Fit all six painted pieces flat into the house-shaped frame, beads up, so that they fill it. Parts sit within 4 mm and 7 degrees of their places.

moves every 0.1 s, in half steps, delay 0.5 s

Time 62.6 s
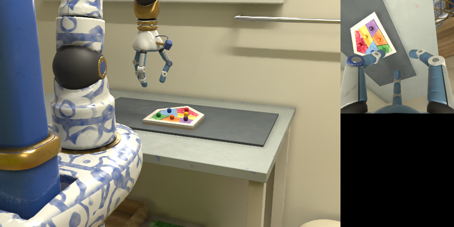C518 R483575555500600501402501479069t500457646i536521646m464521647e459466492

hold
hold
hold
hold
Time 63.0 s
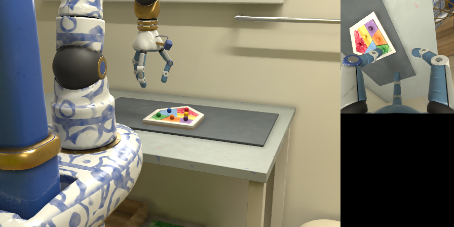C518 R483575555500600501402500479074t500455646i539522646m461522646e459466492

hold
hold
hold
hold
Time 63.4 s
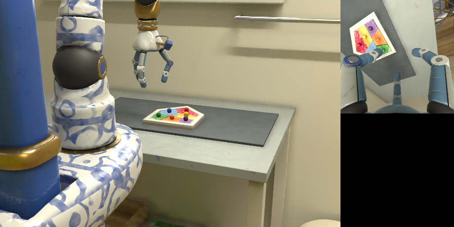C518 R483575555500600501402500479074t500455646i539522646m461522646e459466492

hold
hold
hold
hold
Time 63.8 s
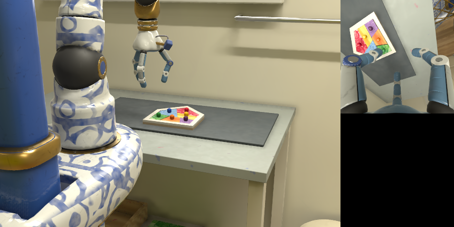C518 R483575555500600501402500479074t500455646i539522646m461522646e459466492

done
